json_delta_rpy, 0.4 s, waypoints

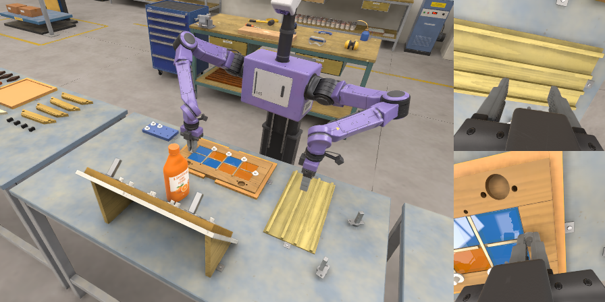R 483 -198 36, 0 0 -100, 14 -99 0, 11. L 440 351 108, 0 0 -100, -99 -14 0, 67. Base. Camera 1292 537 865, -66 -44 -61, -58 82 4

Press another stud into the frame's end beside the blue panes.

{"right": {"position": {"x": -0.2, "y": -0.6, "z": -23.7}, "rotation": {"roll": 0.1, "pitch": -0.6, "yaw": 0.0}, "grip": 0.00}, "left": {"position": {"x": 0.4, "y": -0.5, "z": 0.3}, "rotation": {"roll": 0.2, "pitch": 0.1, "yaw": 0.0}}}
